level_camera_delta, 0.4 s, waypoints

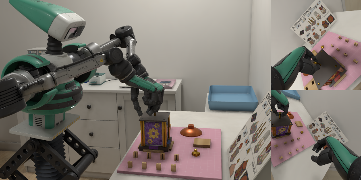R 17 324 1023, 1 100 1, 96 -1 29, 16, tips 15 31 125, 24 62 125, 6 63 126, -10 40 66, -22 39 60. L 64 404 1307, 2 100 -1, -88 2 47, 1, tips 15 -35 124, 16 -57 125, 6 -45 63, -11 -43 56, -22 -42 51. Base. Camera 585, -1 24 97, 100 4 0

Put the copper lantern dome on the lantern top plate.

R500500500500500500501t500500500m500500500r500500500l500500500 L516481512500499500524t500518500i498481500m500500507r500501505l500502505 B500500500
